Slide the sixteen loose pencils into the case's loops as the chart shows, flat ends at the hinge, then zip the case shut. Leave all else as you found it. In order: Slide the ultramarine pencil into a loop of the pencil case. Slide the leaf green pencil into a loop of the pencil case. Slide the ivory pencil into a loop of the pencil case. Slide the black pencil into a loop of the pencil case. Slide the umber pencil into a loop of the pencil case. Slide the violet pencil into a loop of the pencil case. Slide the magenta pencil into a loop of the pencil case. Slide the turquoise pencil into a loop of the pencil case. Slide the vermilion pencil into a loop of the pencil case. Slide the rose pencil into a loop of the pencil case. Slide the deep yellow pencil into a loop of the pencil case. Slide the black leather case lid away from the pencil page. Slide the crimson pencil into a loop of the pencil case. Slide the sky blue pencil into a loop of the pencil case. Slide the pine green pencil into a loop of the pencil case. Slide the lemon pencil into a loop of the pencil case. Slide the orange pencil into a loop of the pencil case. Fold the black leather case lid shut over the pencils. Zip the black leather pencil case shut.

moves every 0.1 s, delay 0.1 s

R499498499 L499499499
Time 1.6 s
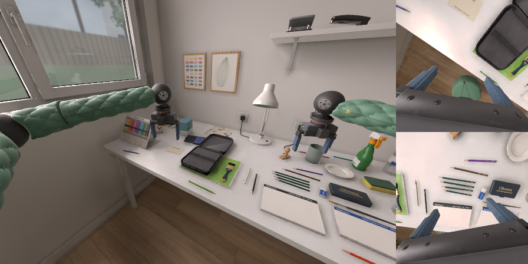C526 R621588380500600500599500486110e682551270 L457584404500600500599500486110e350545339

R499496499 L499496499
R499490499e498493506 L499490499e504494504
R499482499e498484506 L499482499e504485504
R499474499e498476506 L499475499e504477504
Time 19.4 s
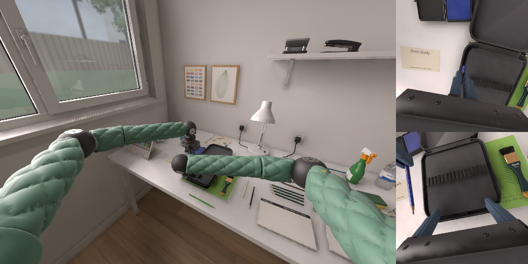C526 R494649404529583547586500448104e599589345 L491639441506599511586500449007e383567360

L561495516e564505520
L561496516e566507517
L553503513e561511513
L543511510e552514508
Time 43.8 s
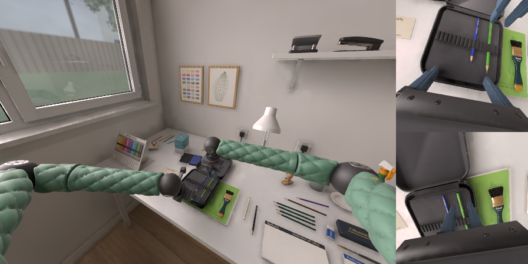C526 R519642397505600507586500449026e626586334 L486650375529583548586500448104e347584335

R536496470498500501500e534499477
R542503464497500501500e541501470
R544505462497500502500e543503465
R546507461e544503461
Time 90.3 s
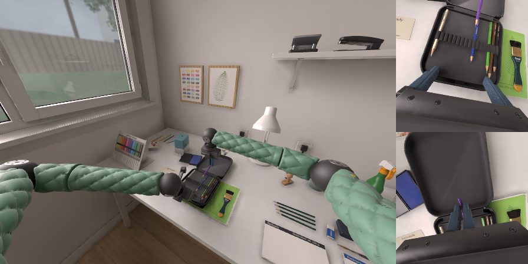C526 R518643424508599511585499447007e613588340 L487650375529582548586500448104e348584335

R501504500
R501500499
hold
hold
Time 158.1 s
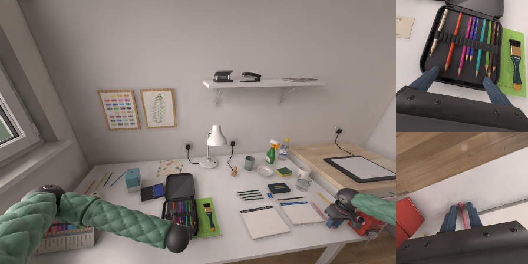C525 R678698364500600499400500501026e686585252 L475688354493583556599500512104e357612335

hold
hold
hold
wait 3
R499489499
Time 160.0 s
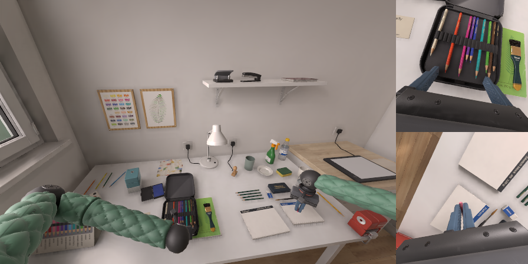C525 R630681376498600497422500562007e681585269 L475688354494583556599500512104e357612335

R437496515499525501500e479513538
R437496515500525501500e477511539
R437496515500525501500
R435496516500526501500
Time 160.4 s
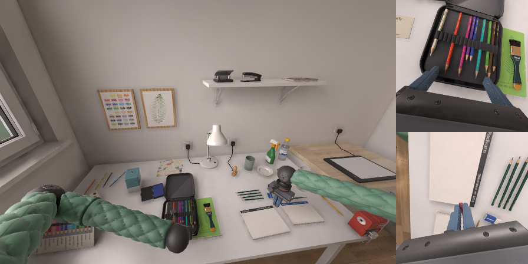C526 R604680383496600497450500586007e673589283 L475688353494583556599500512104e357612335

R436496515500526501500
R434496516500526501500e467514540
R435496516500526501500e465513540
R436496516500525501500e463515538
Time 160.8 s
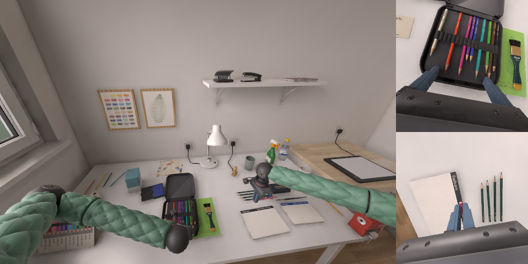C526 R576679390493600499485500599007e662596298 L475688353494583556599500512104e357612335

R438496515500525502500e462516535
R437496515501525502500e459515535 L499509500
R436496516501526501500e456515535
R436496516501526501500e453515534
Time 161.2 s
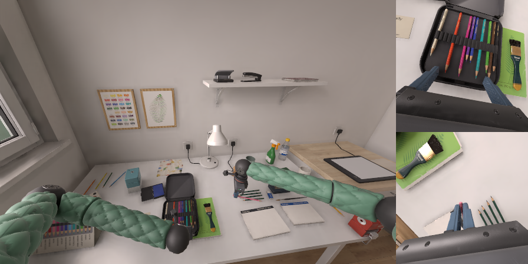C526 R550678397492600501523500597007e647601313 L475688353494583556599500512104e358612334

R436496516501525501500e451515532
R439497515501525501500e450514529
R437497515501525501500e447514528
R437496516501526501500e444513527
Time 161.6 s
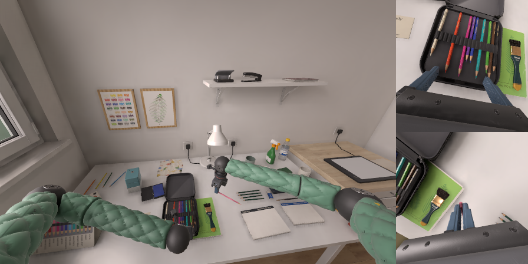C526 R523677404492600505557500582007e628606326 L475688353494583556599500512104e358612334

R438496516501526501500e442511525
R438496515501525501500e440510522
R439496515502525501500e439508520
R440496515502525501500e438507517
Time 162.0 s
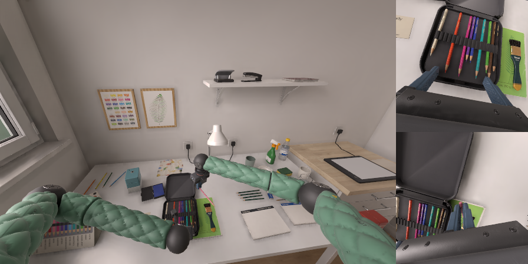C526 R496676411493599509584501555007e604611337 L476688353494583556599500512104e358612334

R440497515502525501500e434506515 L499508499
R448504513501522500500
R456511510501518500500
R474516506501511500500
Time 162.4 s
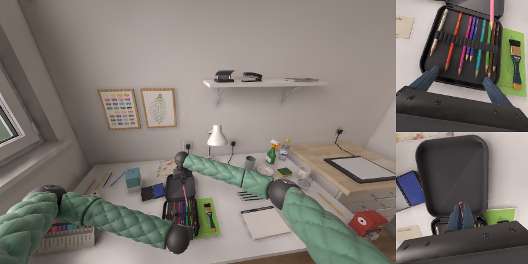C526 R471676418497599512598500522007e579613343 L476688353494583556599500511104e359612334

R490516502501505500500
R499510500
R501504499
hold
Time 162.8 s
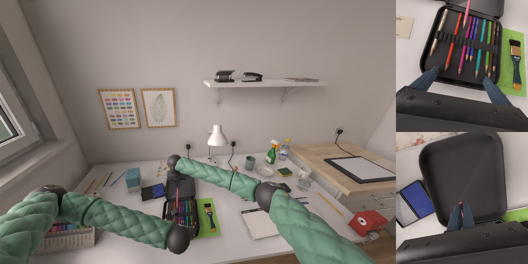C526 R464682419499599513599500511007e570616342 L476688353494583556599500511104e359612334

hold
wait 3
R502498499
R503498499
hold
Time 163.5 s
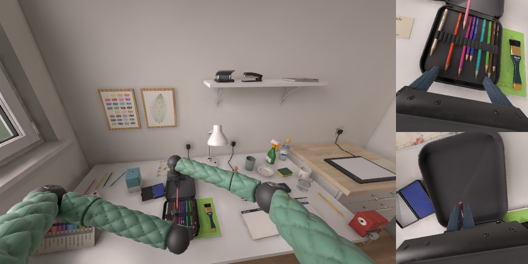C526 R464683419498599513599500512007e570617342 L476688353494582556599500511104e359612334

R501499499
hold
L499509500
R502501496
R503504493
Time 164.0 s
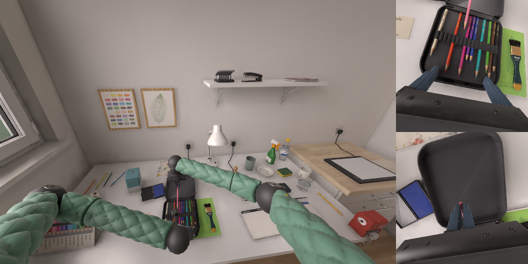C526 R464683419498599513599500512007e570617342 L476688353494583556599500511104e359612334

R503506489500501500500
R503505486498501500500
R503504485
R503502486498500500500
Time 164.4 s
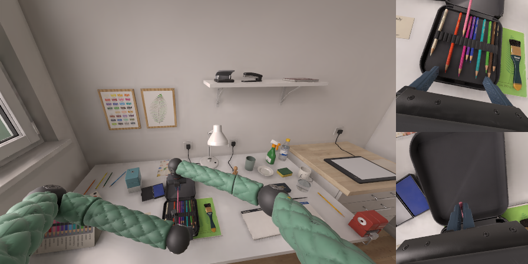C526 R465686415499599512599500511007e572619341 L476688353494583556599500511104e359612334

R502501486498500500500
R502500487498500500500
R502500488498500500500
R502500488
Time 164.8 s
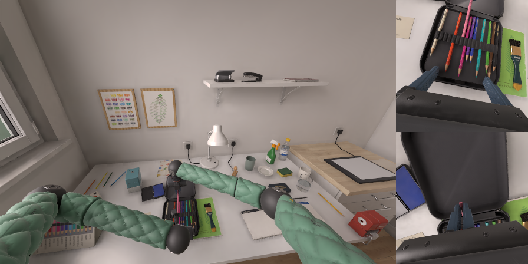C526 R466686410499600509599500510007e575621340 L476688353494583556599500511104e359612334

R501500487
R501499486
R502499485 L499508500
R503500486
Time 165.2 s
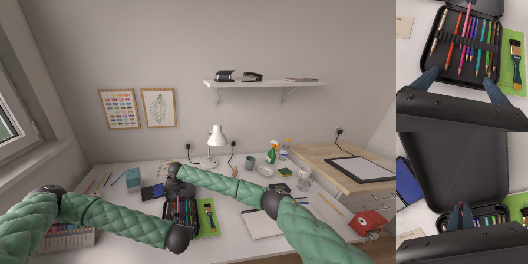C526 R466686405499600509599500511007e577622339 L476688353494583556599500511104e359612334

R502500486
R502499486
R502498486
R502499486
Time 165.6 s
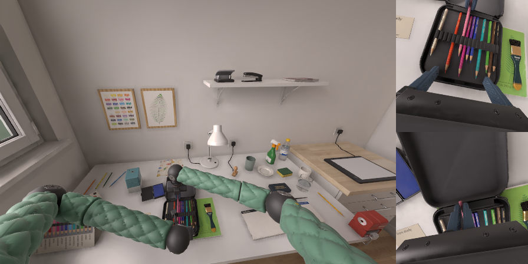C526 R467687400499600509599500510007e579624337 L476688353494583556599500511104e359612334

R502500485
R502499485
R502499486
R502499486
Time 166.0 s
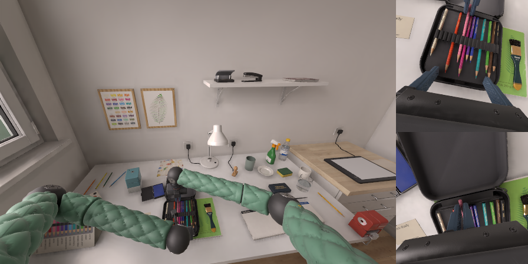C526 R468687395499600509599500510007e582625336 L476688353494583556599500511104e359612334

R502500487498500500500
R501499487
R501498491
R501498495
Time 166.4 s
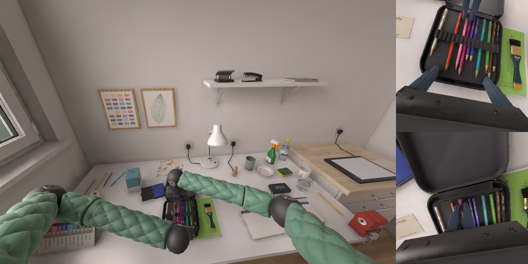C526 R468687391499600507599501510007e583627335 L476688353494583556599500511104e359612334

hold
hold
R501498499
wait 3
R501498499500500500510
R501498499500500500509
hold
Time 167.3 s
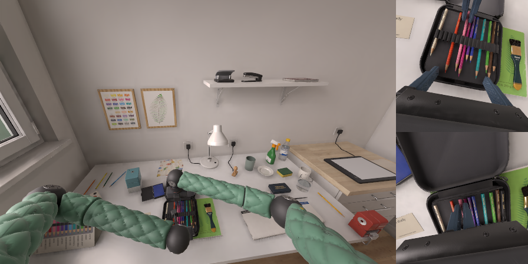C526 R468687390499600507599501510007e584627335 L476688353494583556599500511104e359612334

hold
R500497500
R501490500
R503481499501499500510
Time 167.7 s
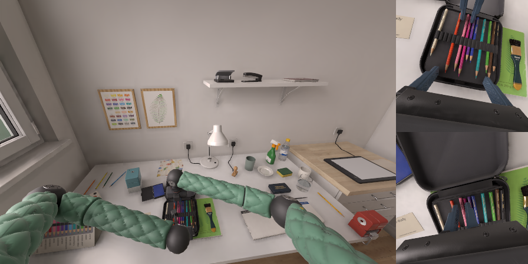C526 R468687390499600507599501510016e584627335 L476688353494583556599500511104e359612335

R511474498
R522474497
R539482496
R552493495e544495489
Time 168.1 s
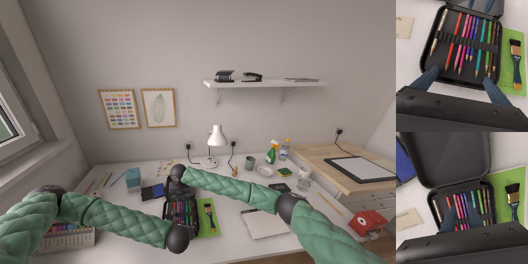C526 R474677390499600508599500511026e589624336 L476688353494583556599500511104e359612335

R562499495e552495484
R565500495501500500500e553495480
R564501494e552496477
R563501494e548495476
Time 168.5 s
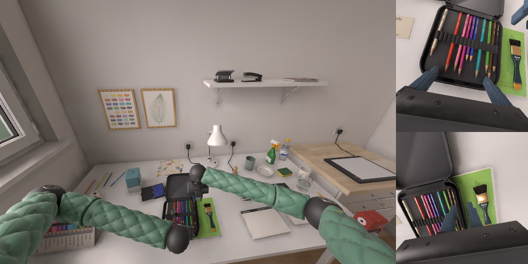C526 R500676388498600509599501511026e611621328 L476688353494583556599500511104e358612334

R564501494e549494473 L499508500
R565501495501500500500e548492471
R563501494e545491470
R565500495e544490468
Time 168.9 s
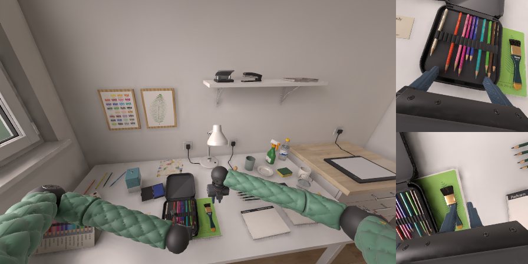C526 R527677386498599510599500511026e633618317 L475688353494583556599500511104e358612334

R563500496501500500500e540489468
R565501497e539488467
R565501498e536487467
R563501499e531488469
